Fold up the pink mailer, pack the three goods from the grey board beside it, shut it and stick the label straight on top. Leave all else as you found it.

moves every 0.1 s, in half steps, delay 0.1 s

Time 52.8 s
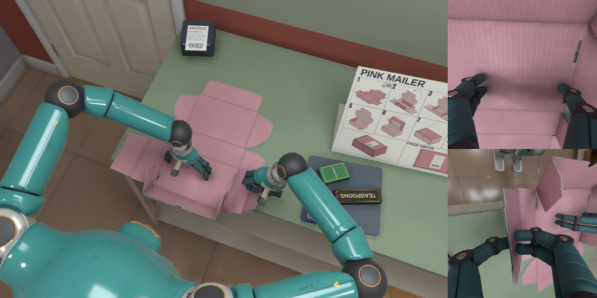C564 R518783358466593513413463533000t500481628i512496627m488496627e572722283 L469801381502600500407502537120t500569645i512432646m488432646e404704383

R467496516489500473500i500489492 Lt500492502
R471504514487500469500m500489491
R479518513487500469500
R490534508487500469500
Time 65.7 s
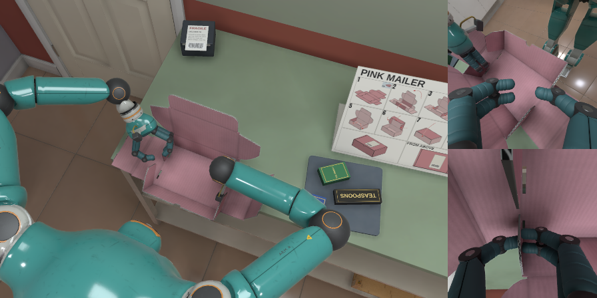C564 R502797371510595531406499534000t500490628i512504631m488505629e558730311 L451774378547574451412537472027t500527629i512482630m488482631e357707383

L478500500473478486500e452540485
L478504500473478486500t500495500e452548482
R502512497496500499500 L479508498473478486500t500501500e456550480
L485510497473480486500t500497499i500504499m500504499e459550479
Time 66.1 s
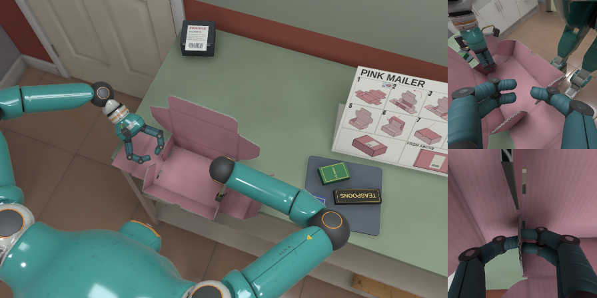C564 R502797371510595531406499534000t500490628i512504631m488505629e558730311 L446774379562557446422537450019t500520629i512484630m488484630e347715379

L486512495475480488500t500497500i500500501m500500501e462552477
L486512495475478488500t500496499i500502499m500502499e462552474
Rt500508497i500488490m500495501 L485508497473478486500t500499500i500498500m500498500e464548471
L485514494473480486500e467550470
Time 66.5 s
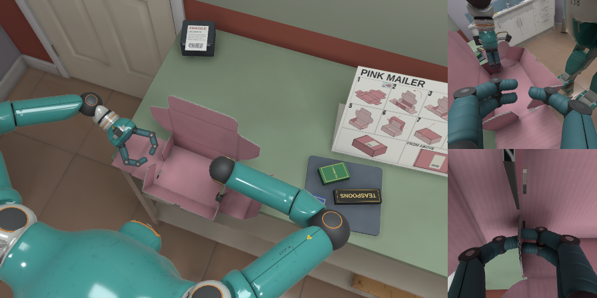C564 R502797371510595531406499533000t500490628i512504630m488505629e558730311 L443775378575540448435533432015t500517629i512485630m488485630e338726374

L486512495474480485500t500500501e468550466
L487514494473478486500e468558461
L489510495473478486500e468566454
L489510495477482487500e473562455
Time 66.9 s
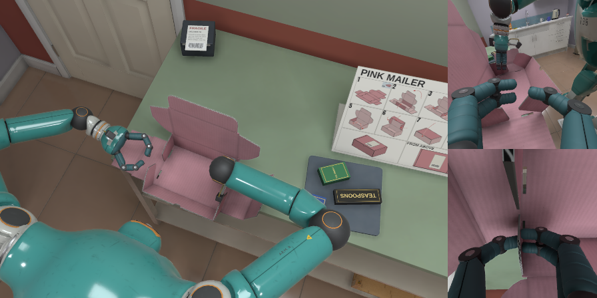C564 R502797371510595531406499533000t500489629i512504630m488505630e558730311 L440777378586521454450523417016t500517629i512484630m488484630e331737367

L489508498482486490500e481548463
L494506498489490495500e488530475
hold
L500502500498500499500
